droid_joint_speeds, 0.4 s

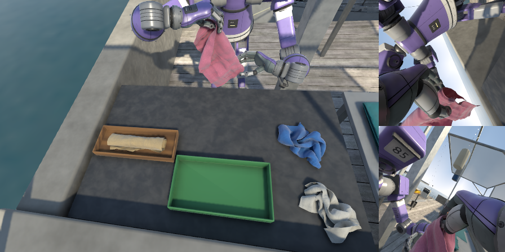R joints 116 40 -50 75 147 -88 -46, 470 -94 1242, -24 57 -78, -14 78 61, 0, tips 14 47 122, 21 54 125, 4 53 124, -13 50 122. L joints 59 18 -12 96 120 -96 -136, 440 13 1021, 22 -97 -13, 95 24 -17, 41, tips 15 -18 124, 21 -74 125, 4 -75 125, -13 -75 122. Torso joints 398. Base. Camera 1119 -97 1647, -52 -13 -85, -7 99 -11

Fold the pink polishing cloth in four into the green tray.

[0.00, 0.00, 0.00, 0.00, 0.00, 0.00, 0.00, 1.00, 0.000, 0.000, 0.000, 0.000, 0.000, 0.000, 0.000, 0.000, 0.000, 0.000, 0.000, 0.000, 0.00, 0.00, 0.00, 0.00, 0.00, 0.00, 0.00, 0.71, 0.000, -0.011, 0.000, 0.000, 0.015, 0.000, 0.000, 0.015, 0.000, 0.000, 0.018, 0.000, 0.000, 0.000, 0.000, 0.000]
